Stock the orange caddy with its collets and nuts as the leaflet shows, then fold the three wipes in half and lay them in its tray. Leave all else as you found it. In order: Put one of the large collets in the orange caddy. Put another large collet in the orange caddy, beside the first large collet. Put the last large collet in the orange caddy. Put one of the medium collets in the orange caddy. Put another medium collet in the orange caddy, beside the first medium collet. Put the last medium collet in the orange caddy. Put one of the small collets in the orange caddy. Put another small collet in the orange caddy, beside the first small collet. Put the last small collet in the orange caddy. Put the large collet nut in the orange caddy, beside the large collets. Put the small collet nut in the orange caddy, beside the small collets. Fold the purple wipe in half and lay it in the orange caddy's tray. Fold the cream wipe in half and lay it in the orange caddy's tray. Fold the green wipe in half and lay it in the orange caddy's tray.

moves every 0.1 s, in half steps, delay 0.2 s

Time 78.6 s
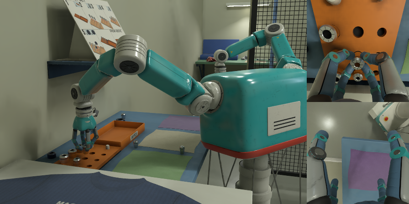C512 R591583672500600499416500445126t500427623i572500623m500572623r428500623e658503666 L436603532498600506589499545019t500515623i517500623m500483623r483500623e485514487

hold
L500498500
hold
Li485500493m499518491r517500491
hold
L502500499
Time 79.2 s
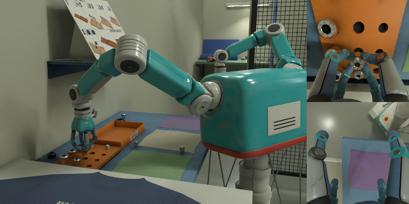C512 R591583672500600499416500445126t500427623i572500623m500572623r428500623e658503666 L436603531498600506589499545019t500515623i517500623m500483623r483500623e485513487

L500504500
L500508500
L500508500
L502508499
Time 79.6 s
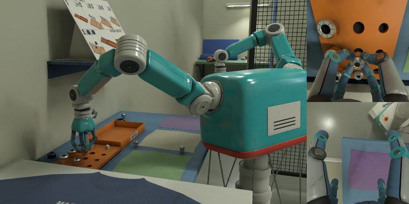C512 R591583672500600499416500445126t500427623i572500623m500572623r428500623e658503666 L436604531498600506589499546019t500515623i517500623m500483623r483500623e485514487

L502508499
L502508499
L502508499
L502508499
